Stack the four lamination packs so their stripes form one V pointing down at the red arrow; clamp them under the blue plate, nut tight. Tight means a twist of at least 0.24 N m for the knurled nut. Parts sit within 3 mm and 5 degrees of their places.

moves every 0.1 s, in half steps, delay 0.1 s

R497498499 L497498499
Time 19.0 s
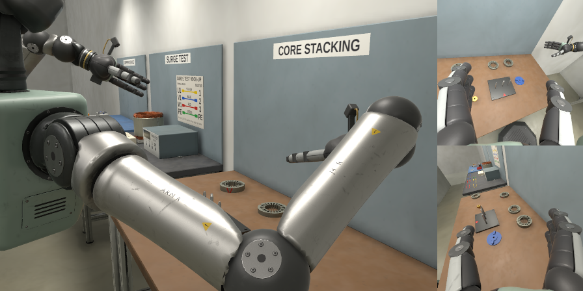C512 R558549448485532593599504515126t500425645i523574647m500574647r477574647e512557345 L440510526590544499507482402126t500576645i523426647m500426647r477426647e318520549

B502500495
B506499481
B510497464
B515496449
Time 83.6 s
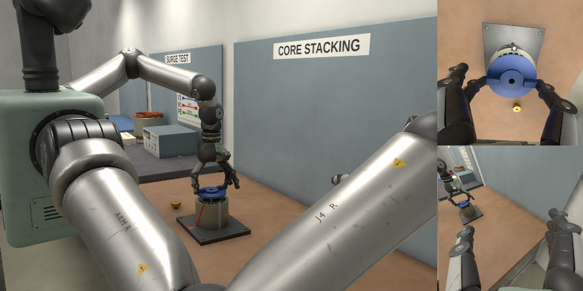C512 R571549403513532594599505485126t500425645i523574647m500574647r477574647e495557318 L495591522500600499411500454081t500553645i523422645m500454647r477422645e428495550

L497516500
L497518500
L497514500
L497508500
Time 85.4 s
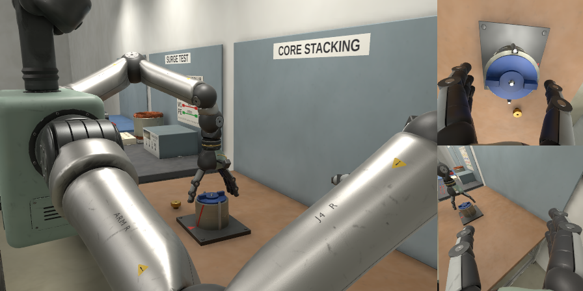C512 R571549403513532594599505485126t500425645i523574647m500574647r477574647e495557318 L495596522501600499411501454126t500574645i523426647m500427647r477426647e429498551

L480476517502512494500t500492500i500508500m500509500r500508500
L467470530506522490500t500490500i500510500m500510500r500510500e449476520
L456474544511530483500t500490500i500510500m500510500r500510500e427478528
L444482558517538480500t500492500i500511500m500510500r500510500e410488537
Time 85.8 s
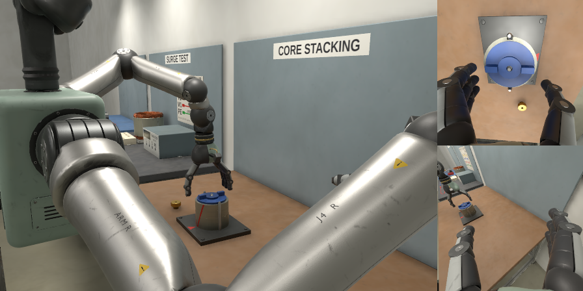C512 R571549403513532594599505485126t500425645i523574647m500574647r477574647e495557318 L489591529509600503406510468107t500563646i523438647m500439647r477438647e418494556

L434492570520546483500t500494499i500511499m500511499r500510499e396500541
L430500574518552494500t500495500i500511500m500511500r500510500e406508534
L430512577515554507500t500494499i500511500m500511500r500511500e424516525
L434530575506552518500t500493499i500511500m500511500r500511500
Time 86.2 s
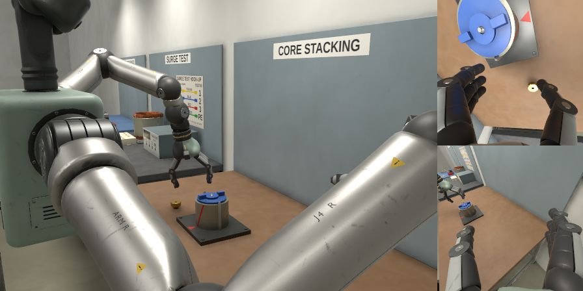C512 R570549403513532594599504485126t500425645i523574647m500574647r477574647e495557318 L475591545518598511402517507087t500557645i523451647m500452647r477450647e397495563

L442550569498546524500t500492499i500510500m500505500r500511500e474544522
L453558557494538523500t500491500i500505500m500505500r500504500e492546519
L464556543490528518500t500490500i500504500m500504500r500505500e504532511
L472546531493520512500t500490500r500503500
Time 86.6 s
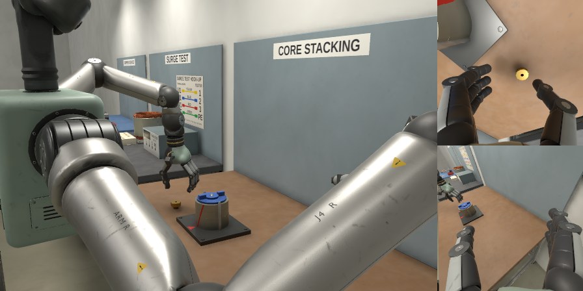C512 R571549403513532594599505485126t500425645i523574647m500574647r477574647e495557318 L464603557504600503406503535071t500548645i523460647m500459647r477459647e393504567

L478534523496516507500t500494500i500505500m500504500r500505500
L486520514497510503500t500501500i500501500m500501500r500501500
L491512508499506502500t500499500e502516504
L496506505t500495500i500501500m500502500r500502500
